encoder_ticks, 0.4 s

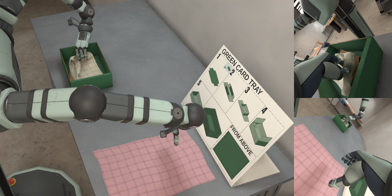R joints 120 34 19 59 -8 -71 -100, 571 -300 134, 0 0 -100, 2 100 0, 66, tips 13 0 105, 17 78 106, 4 78 106, -10 79 102. L joints 134 37 -10 98 -14 -62 -136, 383 321 50, -3 -8 -100, 44 89 -8, 0, tips 19 -36 103, 19 -48 106, 3 -37 105, -11 -39 103. Torso joints 679. Base. Camera 237 -974 982, 25 69 -68, 95 -32 2
3408,2434,2260,2722,1960,1237,914,66,13,0,105,17,78,106,4,78,106,-10,79,102,3568,2465,1931,3160,1893,1342,502,0,19,-36,103,19,-48,106,3,-37,105,-11,-39,103,679,0,0,2048

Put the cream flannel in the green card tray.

3408,2434,2260,2722,1960,1237,914,66,13,-1,105,18,78,106,3,79,105,-10,78,102,3567,2465,1931,3160,1892,1342,502,37,11,-13,104,17,-65,105,4,-65,105,-10,-59,102,679,0,0,2048
